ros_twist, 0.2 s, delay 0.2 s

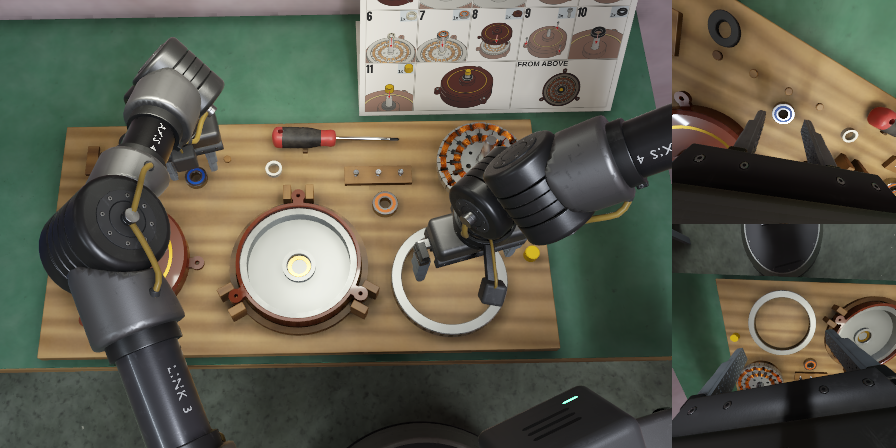R 379 -75 187, 0 0 -100, 0 100 0, 110. L 668 242 65, 0 0 -100, -2 -100 0, 50. Base. Camera 128 166 1088, 35 -10 -93, -28 -96 0

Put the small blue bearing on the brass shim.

right_twist: {linear: {x: 0.000, y: 0.000, z: 0.000}, angular: {x: 0.00, y: 0.00, z: 0.00}}
right_gripper: {position: 0.110}
left_twist: {linear: {x: 0.001, y: -0.001, z: -0.031}, angular: {x: 0.00, y: 0.00, z: 0.00}}
left_gripper: {position: 0.050}
cmd_vel: {linear: {x: 0.000, y: 0.000}, angular: {z: 0.00}}
